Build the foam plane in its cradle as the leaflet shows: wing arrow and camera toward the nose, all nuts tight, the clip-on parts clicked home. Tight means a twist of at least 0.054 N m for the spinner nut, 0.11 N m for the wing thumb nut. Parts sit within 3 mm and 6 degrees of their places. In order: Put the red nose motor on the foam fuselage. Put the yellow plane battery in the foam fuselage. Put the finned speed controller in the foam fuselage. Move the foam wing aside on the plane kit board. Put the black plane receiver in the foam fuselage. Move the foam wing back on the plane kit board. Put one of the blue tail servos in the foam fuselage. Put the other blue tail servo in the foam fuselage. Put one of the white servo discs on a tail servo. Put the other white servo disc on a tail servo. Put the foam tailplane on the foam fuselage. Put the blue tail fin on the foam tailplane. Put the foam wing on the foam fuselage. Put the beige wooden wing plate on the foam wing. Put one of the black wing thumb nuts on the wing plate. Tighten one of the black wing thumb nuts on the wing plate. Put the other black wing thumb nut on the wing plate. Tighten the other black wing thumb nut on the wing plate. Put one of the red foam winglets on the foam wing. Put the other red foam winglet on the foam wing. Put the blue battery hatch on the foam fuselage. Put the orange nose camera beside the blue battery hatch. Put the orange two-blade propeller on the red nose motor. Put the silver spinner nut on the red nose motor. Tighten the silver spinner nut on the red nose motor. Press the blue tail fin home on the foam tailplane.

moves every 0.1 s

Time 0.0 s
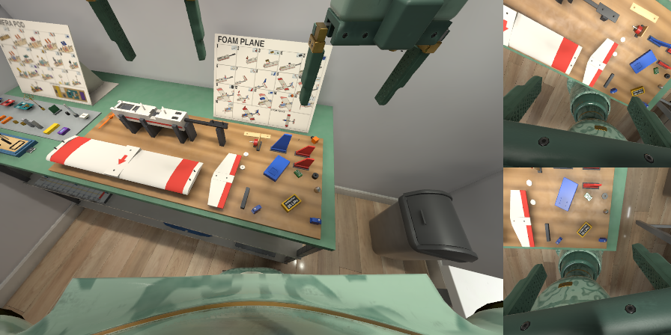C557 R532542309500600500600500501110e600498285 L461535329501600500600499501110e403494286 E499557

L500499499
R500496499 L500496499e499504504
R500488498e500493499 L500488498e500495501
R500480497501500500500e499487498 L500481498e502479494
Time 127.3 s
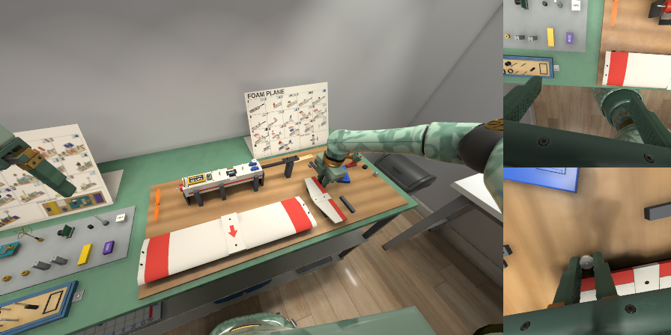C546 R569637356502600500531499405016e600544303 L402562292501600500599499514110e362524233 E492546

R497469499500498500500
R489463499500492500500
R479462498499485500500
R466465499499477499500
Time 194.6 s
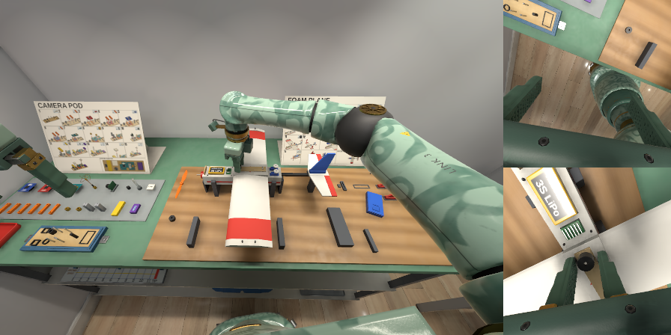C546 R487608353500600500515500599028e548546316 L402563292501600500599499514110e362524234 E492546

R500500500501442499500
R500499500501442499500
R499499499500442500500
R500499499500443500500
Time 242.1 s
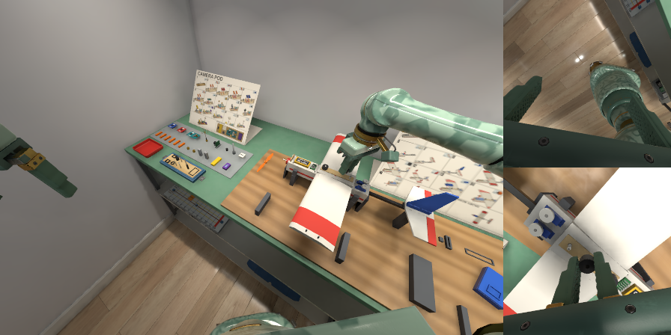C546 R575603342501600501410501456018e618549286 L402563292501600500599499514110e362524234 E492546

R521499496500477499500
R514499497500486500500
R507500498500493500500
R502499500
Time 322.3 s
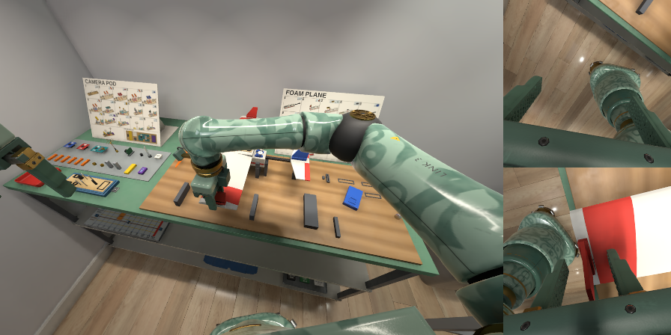C546 R473606319500600499520501598050e544547315 L402562292501600500599499514110e362524233 E492546

R512482502501497500500
R521476504500495500500
R532476505500492500500e531490503
R543481507500488500500
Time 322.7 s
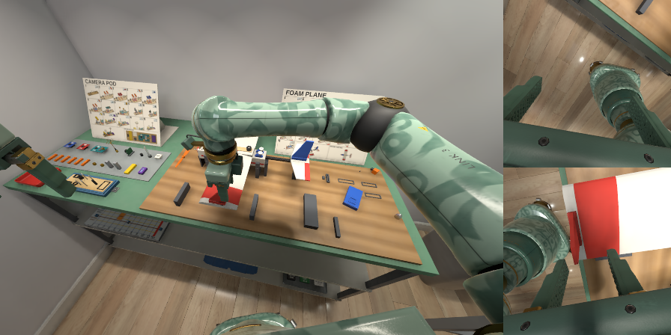C546 R483597321500600500510500599050e553543316 L402562292501600500599499514110e362524233 E492546

R553492509500485499500
R559503511500484499500
R563511512499483500500
R565514512500483499500e559522483
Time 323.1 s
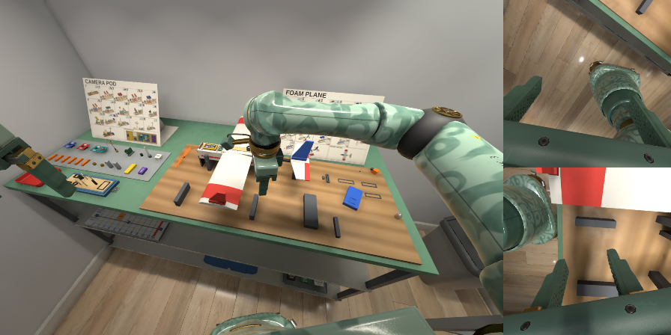C546 R508598326499600500486500599050e576545314 L402562292501600500599499514110e362524233 E492546

R565515511500483499500e555521479
R564516511500482499500
R564516512500482499500
R564515512500483499500
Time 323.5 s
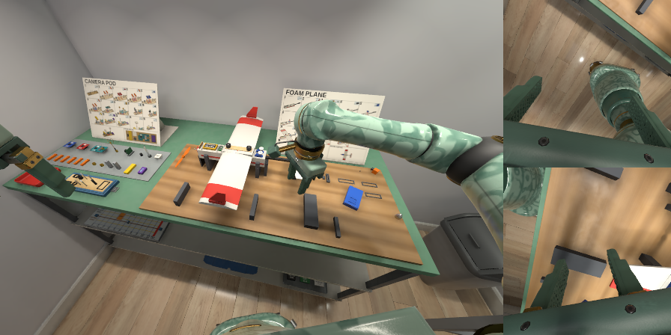C546 R535604330500600500462500592050e598553303 L402562292501600500599499514110e362524233 E492546

R564516511500483500500
R563518511501483500500
R562520511501483499500
R560523511501483499500
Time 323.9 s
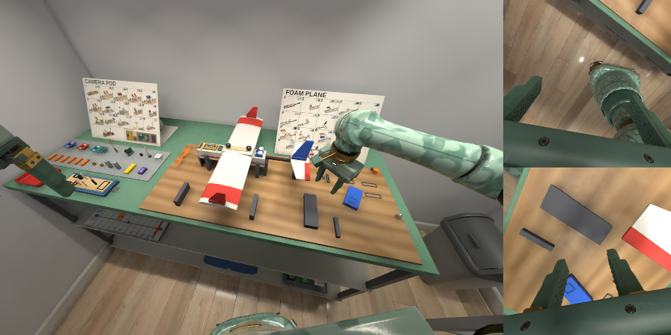C546 R561612335500600500440500580050e614557289 L402562292501600500599499514110e362524233 E492546

R560526511501484499500
R559527511501484499500
R555526510500485500500
R548523509500487500500
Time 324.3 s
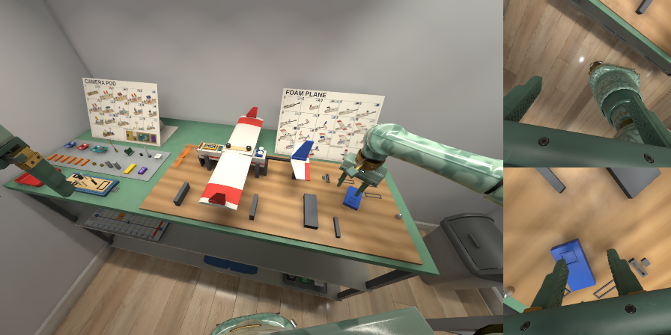C546 R585623339500600499424501565050e621558279 L402562292501600500599499514110e362524233 E492546

R538518507501490500500
R526513505501493499500
R514507503501495499500
R505502501
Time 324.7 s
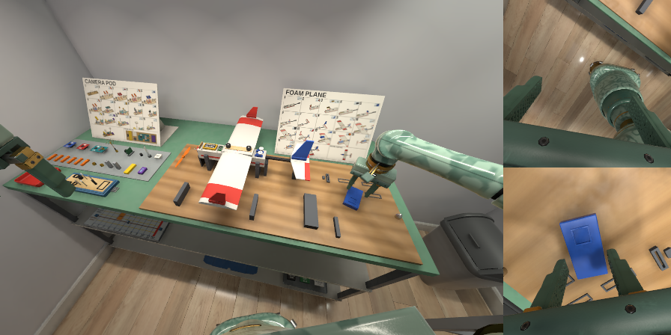C546 R595628341501600500418501557050e623559276 L402562292501600500599499514110e362524233 E492546

R501500500
hold
hold
R499501499500500500513
R499504499
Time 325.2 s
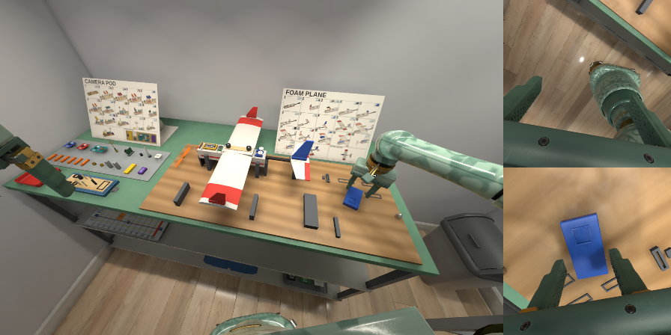C546 R595629341501600500418501557063e623559276 L402562292501600500599499514110e362524233 E492546

R500508498
R500510498499500500500
R500512498
R500514499
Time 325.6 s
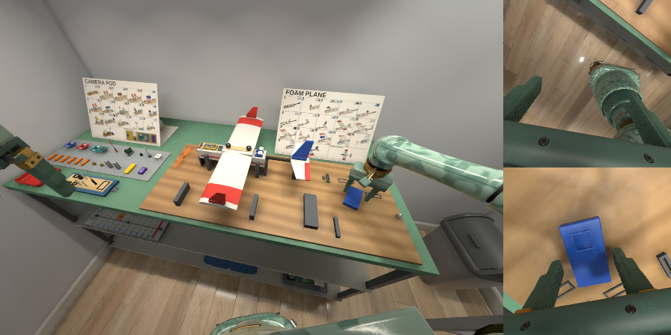C546 R595634340501600499418501557063e622561276 L402562292501600500599499514110e362524233 E492546

R500514500
R500513500
R500508500
hold
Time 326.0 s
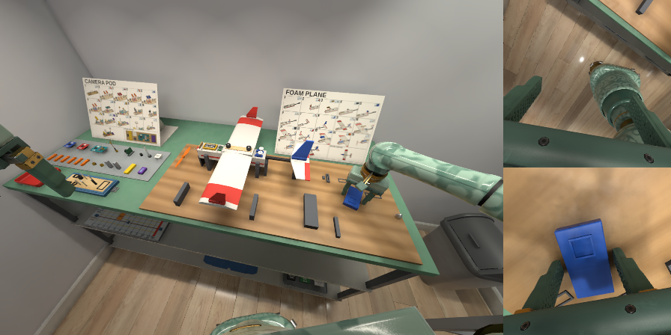C546 R595638340501600499418501557063e621563277 L402562292501600500599499514110e362524233 E492546

hold
hold
R500500499500500500460
R500500499500500500460
R500500500500500500460
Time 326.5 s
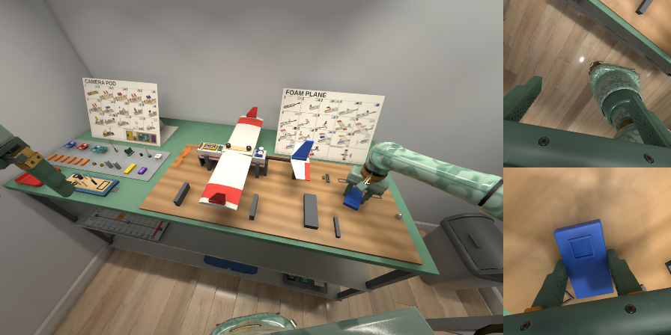C546 R595638340501600499418501557049e621563277 L402562292501600500599499514110e362524233 E492546

R500499500500500500490
R499499500500500500490
R500499500501500500490
hold
hold
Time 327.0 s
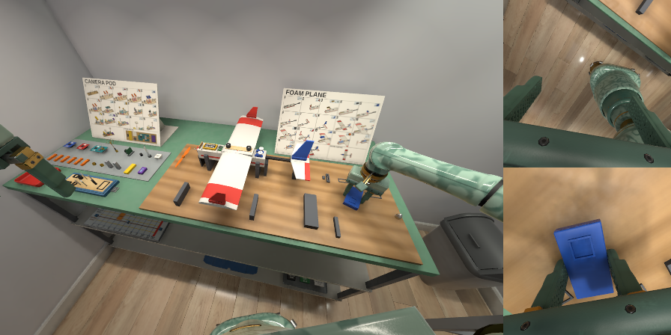C546 R595638340501600499417501556049e621563277 L402562292501600500599499514110e362524233 E492546

hold
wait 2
R499497499
R498492500500501500500
R494483502500503500500
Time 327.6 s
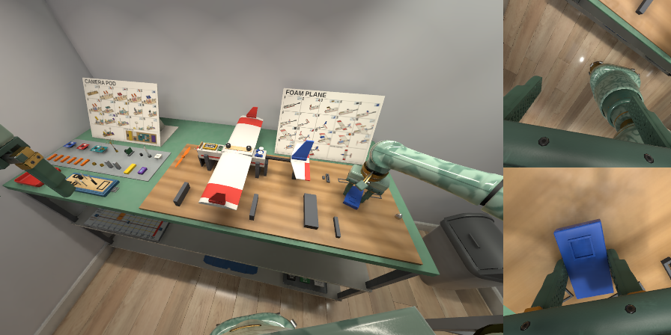C546 R594636341501600500418501557049e622562277 L402562292501600500599499514110e362524233 E492546

R489474504499505500500
R480465507499508500500
R472457510500511500500
R464453512500514500500
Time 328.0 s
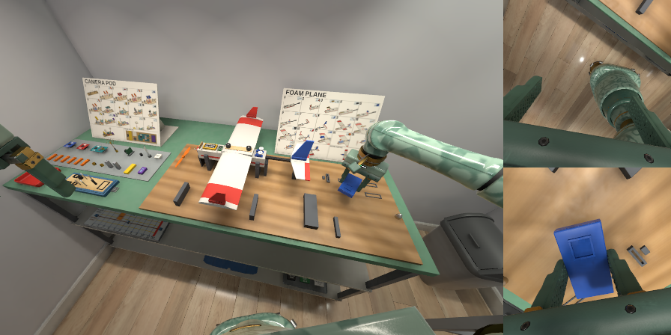C546 R585620344501600500427501568049e620559280 L402562292501600500599499514110e362524233 E492546

R461453513499515500500
R459453514499516500500
R458453515499517500500
R457454515499517500500
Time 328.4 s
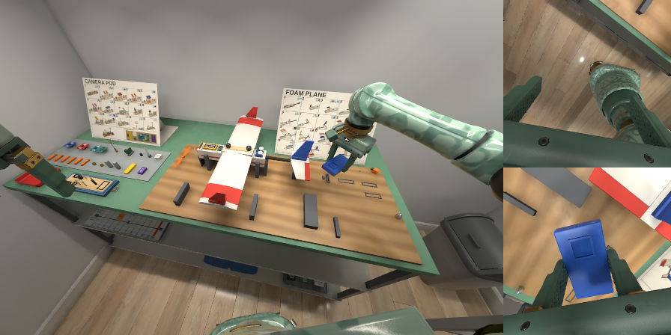C546 R570603350501600499443501582049e612554292 L402562292501600500599499514110e362524233 E492546

R457457515500517500500
R454465517500519500500
R450473518500520501500
R445485520500522500500
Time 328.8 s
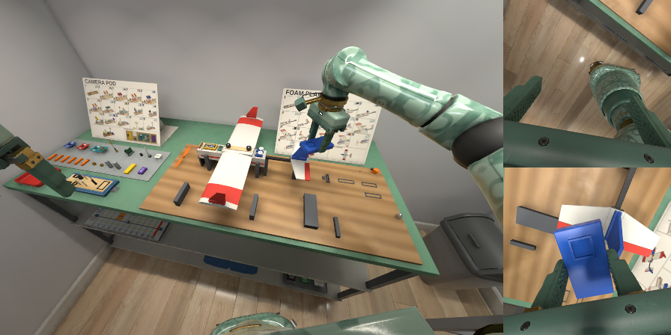C546 R547587358500600499471501596049e597545305 L402562292501600500599499514110e362524233 E492546

R442495521500523500500
R441505521501523500500
R442513521501523501500
R443519521501523501500
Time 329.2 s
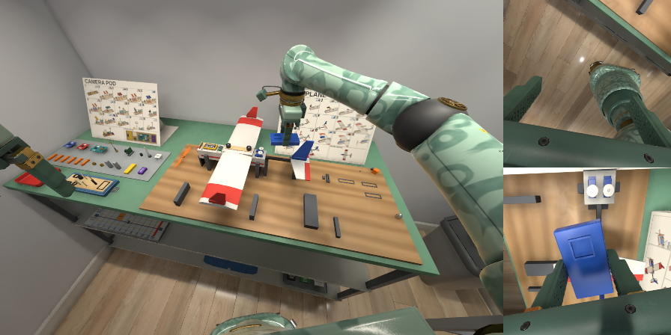C546 R523590367500600498504502600049e574542314 L402562292501600500599499514110e362524233 E492546

R445523520501522501500
R450523518501520500500
R458521516501517500500
R470516512502512500500
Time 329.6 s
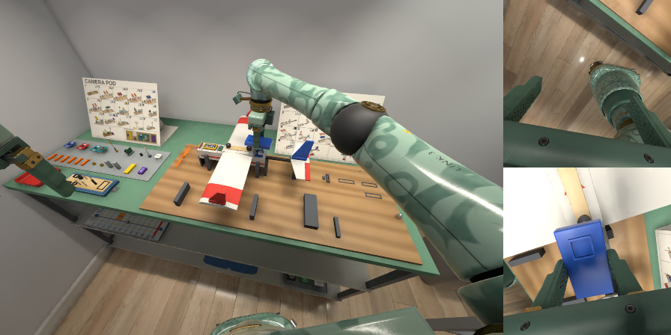C546 R503598374500600498531502595049e545544315 L402562292501600500599499514110e362524233 E492546

R481511508502508500500
R492506504
hold
R501501500
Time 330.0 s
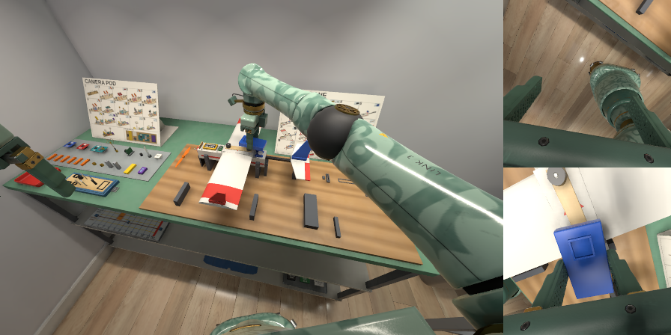C546 R499600376500600499536500593049e533544312 L402562292501600500599499514110e362524233 E492546

hold
hold
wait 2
R501500500
hold
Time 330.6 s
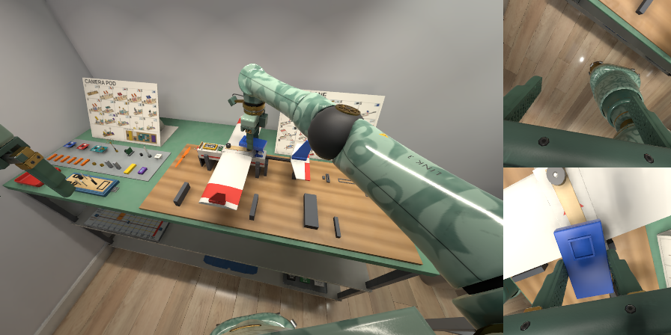C546 R500600376500600499536501593049e534544312 L402562292501600500599499514110e362524233 E492546

hold
hold
B502500502
B506501506
B511502511
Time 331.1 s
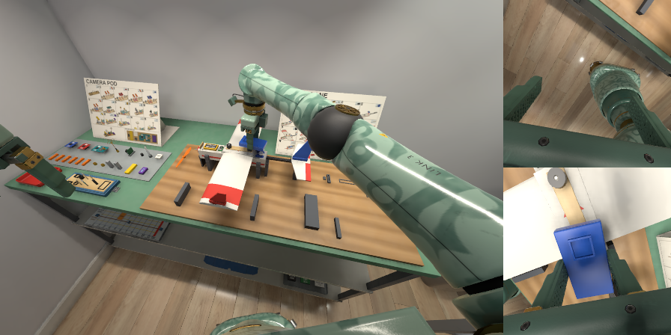C546 R499600376500600500536500593049e533544313 L402562292501600500599499514110e362524234 E492546

B515503516
B518504520
R500500500 B521505523
B523505524
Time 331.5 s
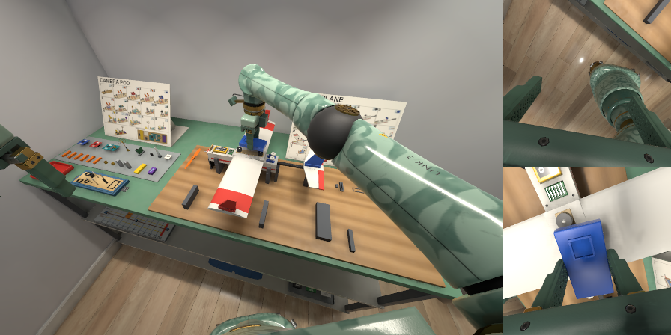C546 R500600376500600499536501593049e533544313 L402562292501600500599499514110e362524234 E492546

B524505525
B523505525
B522505523
B520505521
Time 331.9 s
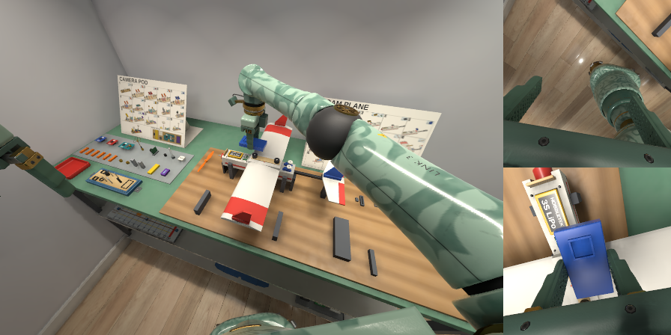C546 R500600376500600499536501593049e533544312 L402562292501600500599499514110e362524233 E492546

B517504518
B513503514
B509502510
hold
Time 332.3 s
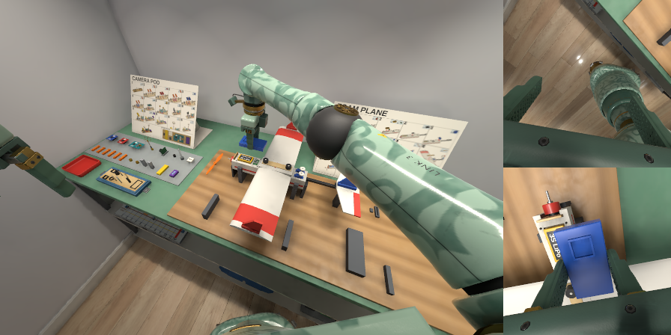C546 R500601376500600499536501593049e533544312 L402562292501600500599499514110e362524233 E492546

hold
hold
hold
hold
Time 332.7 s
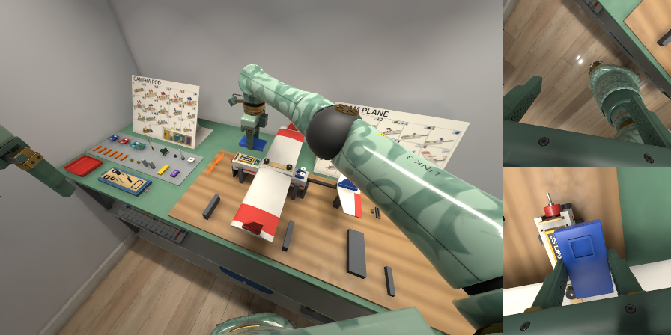C546 R500600376500600499536500593049e533544312 L402562292501600500599499514110e362524233 E492546

R500501499
R501503498
R501506498
R501507498
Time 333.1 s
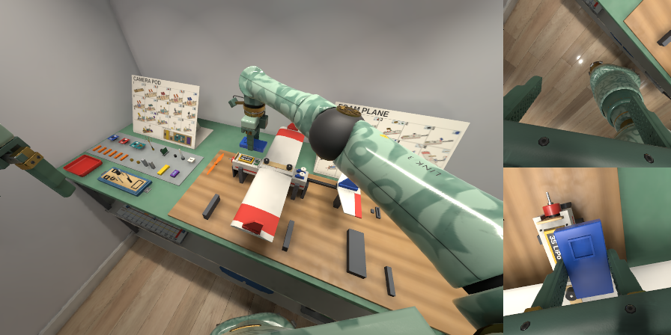C546 R500602376500600499536500593049e535545313 L402562292501600500599499514110e362524233 E492546

R501506498
R501504498500501500500
hold
hold
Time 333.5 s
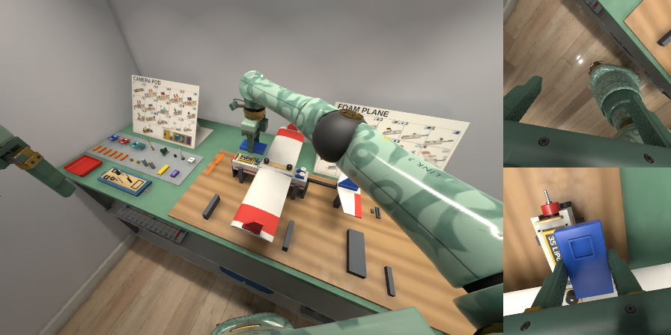C546 R500604375500600499537501593049e537546313 L402562292501600500599499514110e362524233 E492546

hold
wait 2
R499499500
hold
hold
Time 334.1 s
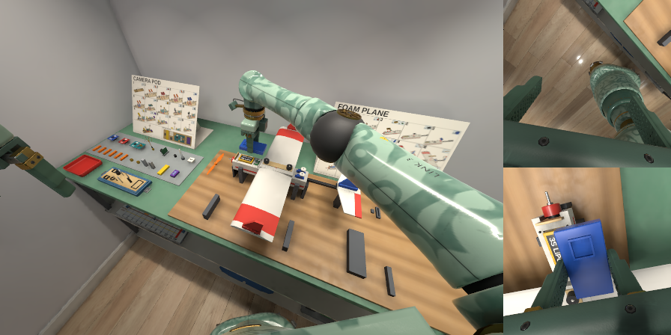C546 R500604375500600499537501593049e536546313 L402562292501600500599499514110e362524233 E492546

hold
R500500497
R498502494
R496504488
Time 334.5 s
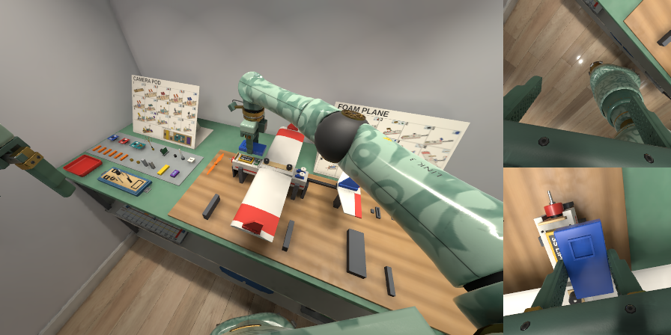C546 R499605374500600500537500593049e538547313 L402562292501600500599499514110e362524233 E492546

R494505483
R493506481500500499500
R494507483
R496508489
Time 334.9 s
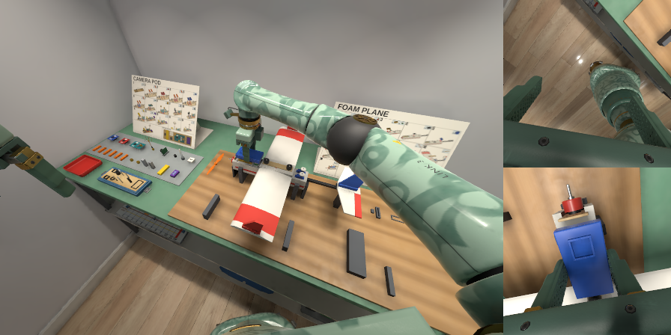C546 R496608367502600500537499593049e545550315 L402562292501600500599499514110e362524233 E492546

R499509495
R500509499
R500508500
R500505500
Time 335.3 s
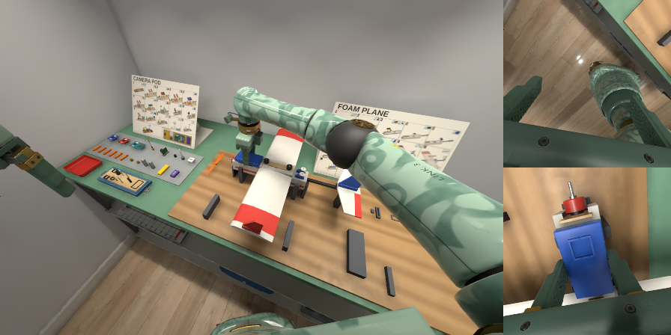C546 R496611366501600500537500593049e545552314 L402562292501600500599499514110e362524233 E492546

hold
R500500499500501500500
hold
hold
hold
